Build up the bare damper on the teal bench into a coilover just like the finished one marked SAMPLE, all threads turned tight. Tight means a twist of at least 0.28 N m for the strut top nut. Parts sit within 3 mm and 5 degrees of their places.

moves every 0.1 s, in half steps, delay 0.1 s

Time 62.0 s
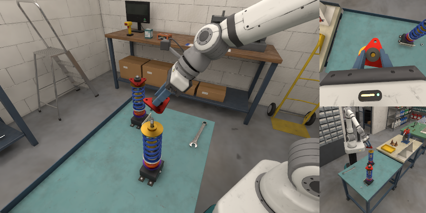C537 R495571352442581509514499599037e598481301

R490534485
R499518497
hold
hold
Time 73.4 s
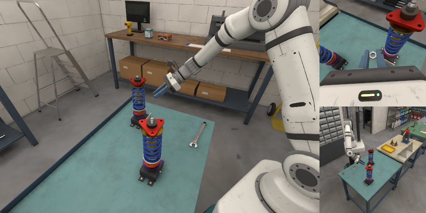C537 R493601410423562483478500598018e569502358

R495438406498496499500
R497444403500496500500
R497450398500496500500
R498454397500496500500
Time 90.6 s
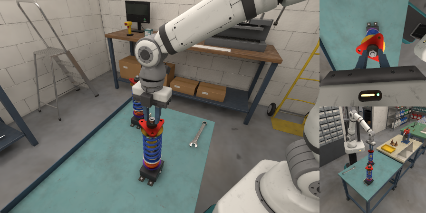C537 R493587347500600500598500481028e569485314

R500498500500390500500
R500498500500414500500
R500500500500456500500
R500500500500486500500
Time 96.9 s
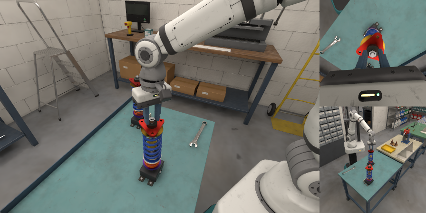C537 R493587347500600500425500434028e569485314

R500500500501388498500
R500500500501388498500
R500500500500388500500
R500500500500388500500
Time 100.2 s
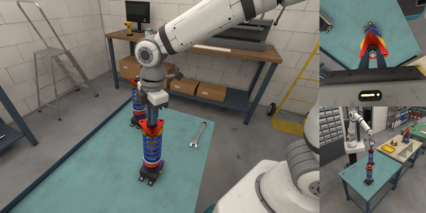C537 R493587347500600500544500410018e569485315

R500500500500612500500
R500500500500612500500
R500500500501612503500
R500500500501610503500
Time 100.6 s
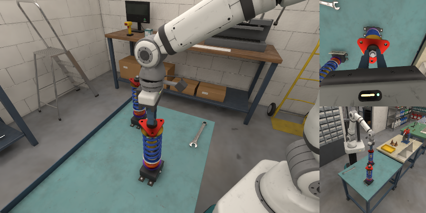C537 R493587347500600500456500410018e569485315

R500500500500610500500
R500500500500612500500
R500500500500612500500
R500500500500612500500
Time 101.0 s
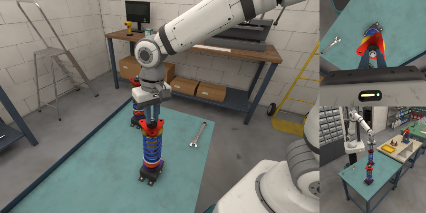C537 R493588347500600500405500469018e569486315

R500500500502612501500
R500500500501612503500
R500500500499612502500
R500500500500612500500
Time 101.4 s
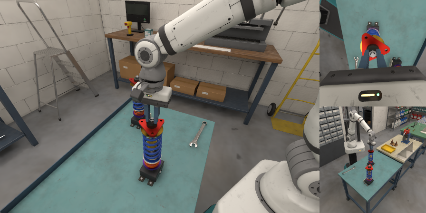C537 R493588347500600500412500547018e569486315

R500500500500610500500
R500500500502610501500
R500500500502612501500
R500500500499612502500
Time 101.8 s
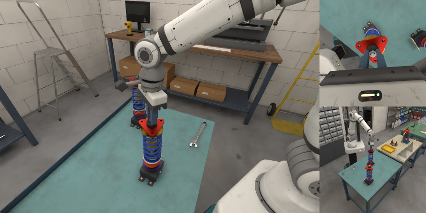C537 R493588347500600500463500593018e568486315

R500500500499588502500
R500500500502544501500
R500500500500512500500
hold
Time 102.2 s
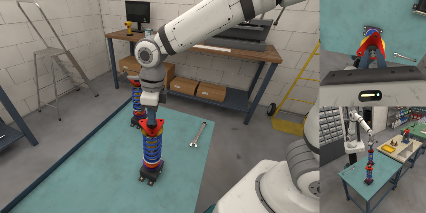C537 R493588347500600500512500599018e569486315

R500500500500500500500
R500500500500500500510
hold
hold
hold
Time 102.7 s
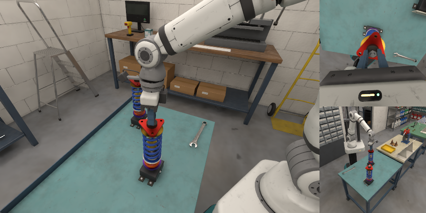C537 R493588347500600500512500599028e569486315

R501500498500476500500
R501500498500434500500
R500500500500402500500
R500500500500390500500
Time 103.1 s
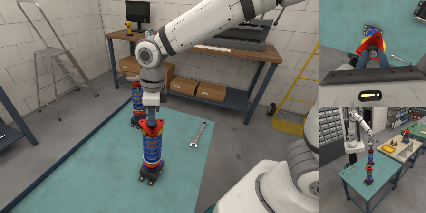C537 R493588347500600500491500600028e569486315

R500500500500388500500
R500500500500388500500
R500500500500388500500
R500500500501388498500
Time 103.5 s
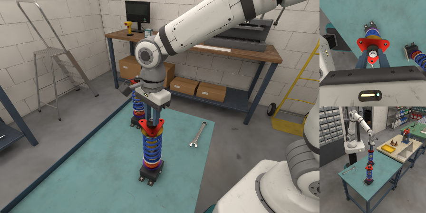C537 R493588347500600500422500563028e569486315

R500498500501388498500
R500498500500388500500
R500500500500388500500
R500500500500390500500
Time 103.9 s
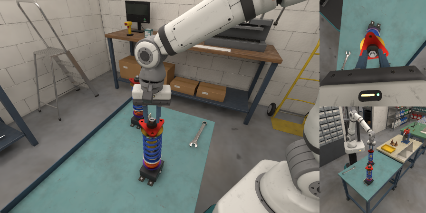C537 R493588347500600500401500487028e569485314

R500500500501390498500
R500500500501388498500
R500500500498388499500
R500500500498388499500
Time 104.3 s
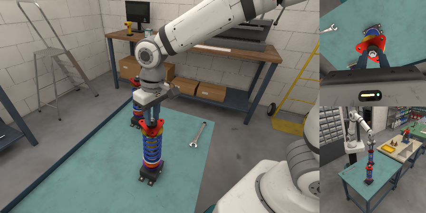C537 R493588347500600500440500420028e569485314

R502500501500388500500
R500498500502388501500
R500498500500390500500
R500500500501390498500
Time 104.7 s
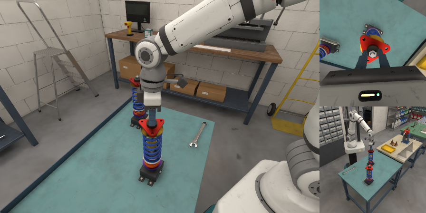C537 R493588347499600500526500404028e569485315

R500500500501388498500
R501500498500388500500
R500500500500388500500
R500500500500388500500
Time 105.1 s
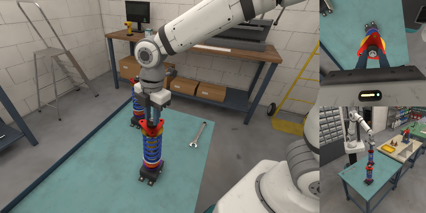C537 R493588347500600500583500444028e569486315

R500500500500388500500
R500500500500390500500
R500498500500414500500
R500498500500454500500
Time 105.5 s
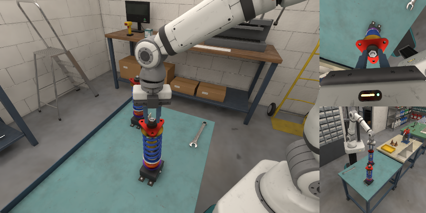C537 R493588347500600500598500520028e569486315

hold
hold
hold
R500500500500502500472
hold
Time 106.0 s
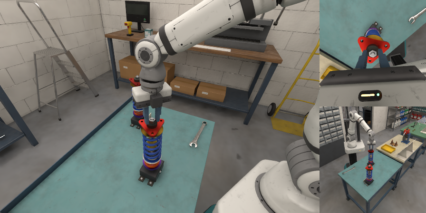C537 R493588347500600500592500540028e569486315

hold
hold
hold
hold
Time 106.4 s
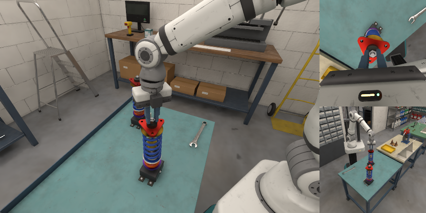C537 R493588347500600500592500539018e569486315

R500500500500524500500
R500500500500566500500
R500500500500598500500
R500500500500610500500
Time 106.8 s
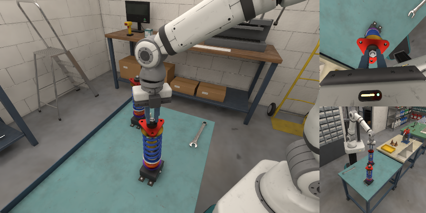C537 R493588347500600500598500519018e569486315

R500500500500612500500
R500500500500612500500
R500500500500612500500
R500500500502612501500
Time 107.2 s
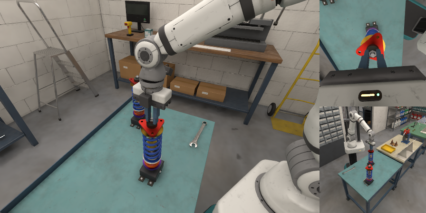C537 R493588347500600500582500443018e568486315

R500500500502612501500
R500500500500612500500
R500500500500612500500
R500500500501610503500
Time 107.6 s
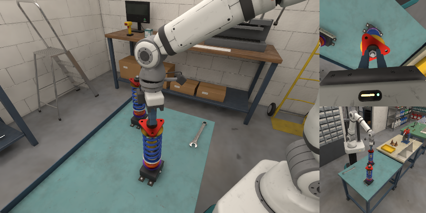C537 R493588347500600500515500401018e568486315

R500500500501610503500
R501500498500612500500
R501500498500612500500
R501500498500612500500
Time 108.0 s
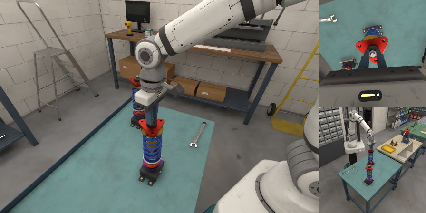C537 R493588347500600500439500420018e569486315

R501500498500612500500
R501500498499612502500
R501500498499612502500
R501500498499612502500
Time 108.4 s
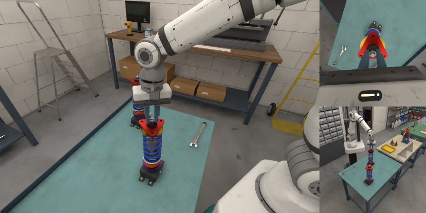C537 R493588347500600500401500489018e569486315

R501500498500612500500
R501500498500612500500
R500500500500612500500
R500500500502612501500
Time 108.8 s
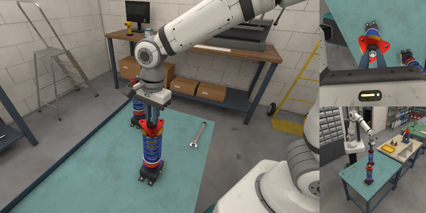C537 R493588347500600500430500571018e568486315

R500500500502612501500
R500500500501612503500
R500500500501586503500
R500500500500544500500
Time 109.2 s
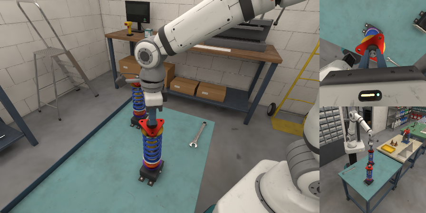C537 R493588347500600500493500600018e568486315

hold
hold
R500500500500500500500
R500500500500500500510
hold
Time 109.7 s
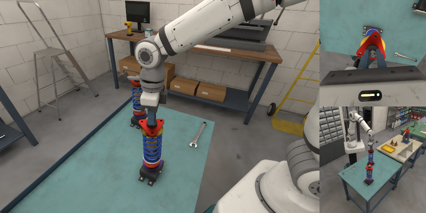C537 R493588347500600500513500599018e569486315

hold
hold
hold
hold
R500500500500476500500
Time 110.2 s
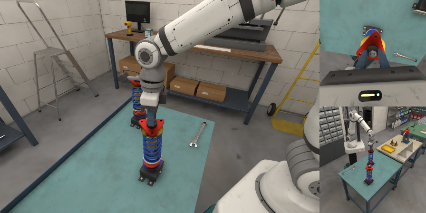C537 R493588347500600500513500599028e568486315

R500500500500434500500
R500500500500402500500
R500500500500390500500
R500500500500388500500
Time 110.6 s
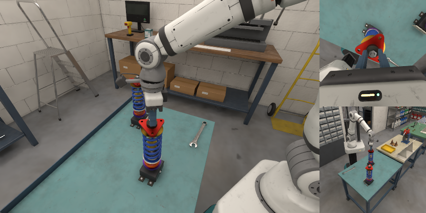C537 R493588347500600500473500596028e568486315

R501498498500388500500
R501498498500388500500
R500500500501388498500
R500500500501388498500
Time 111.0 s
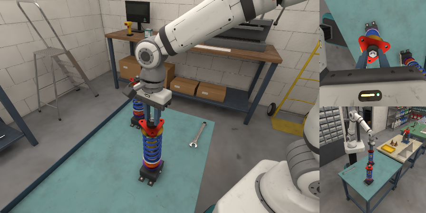C537 R493588347500600500412500547028e569485315

R500500500500388500500
R500500500500388500500
R500500500500390500500
R500500500501390498500
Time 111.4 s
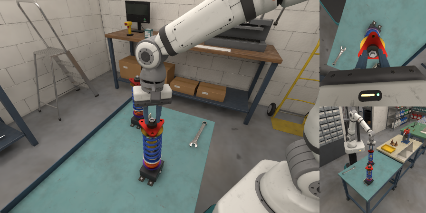C537 R493588347500600500405500468028e569485315

R500500500501388498500
R500500500501388498500
R500500500498388499500
R500498500498388499500
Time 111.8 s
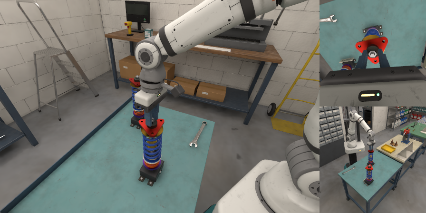C537 R493588347500600500457500410028e568486315

R500498500500388500500
R500500500500390500500
R500500500500390500500
R500500500500388500500
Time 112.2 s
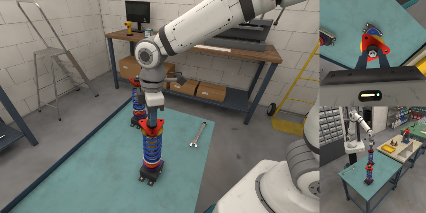C537 R493588347500600499544499410028e568486315

R500500500502388501500
R500500500500388500500
R500500500501388498500
R500500500501388498500
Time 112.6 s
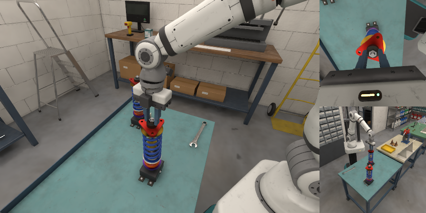C537 R493588347500600500595500470028e568486315

R501498498500388500500
R500498500500414500500
R500500500500456500500
R500500500
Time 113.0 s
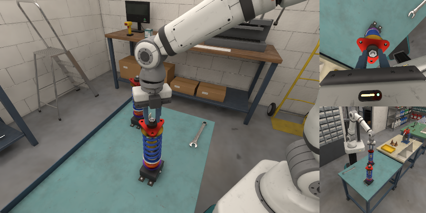C537 R493588347500600500594500533028e568486315

hold
hold
R500500500500500500472
hold
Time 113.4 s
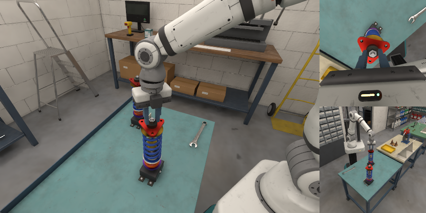C537 R493588347500600500592500539028e568486315

hold
hold
hold
hold
R500500500500524500500
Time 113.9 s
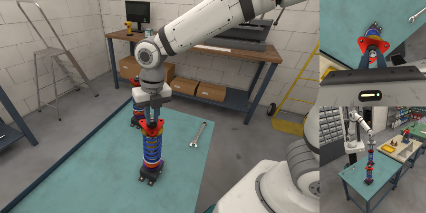C537 R493588347500600500592500539018e568486315

R500500500500566500500
R500500500499598502500
R500500500499608502500
R500500500500610500500
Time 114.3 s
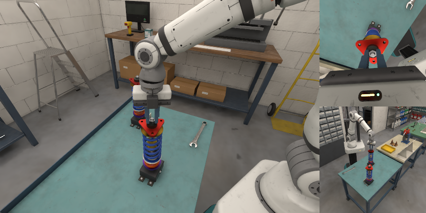C537 R493588347500600500599500490018e568486315

R500500500500610500500
R500500500500610500500
R500500500500610500500
R500500500500610500500
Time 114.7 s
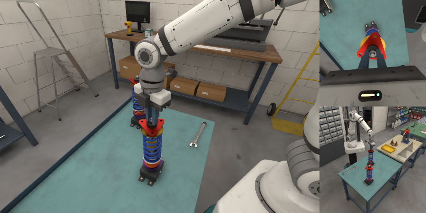C537 R493588347500600500570500428018e568486315

R500500500502610501500
R500500500502610501500
R501500498500610500500
R501500498500610500500
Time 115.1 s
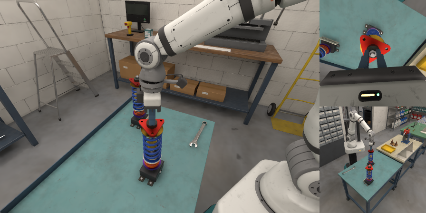C537 R493588347500600500498500400018e568486315

R501500498500610500500
R501500498500610500500
R501500498502610501500
R501500498502610501500
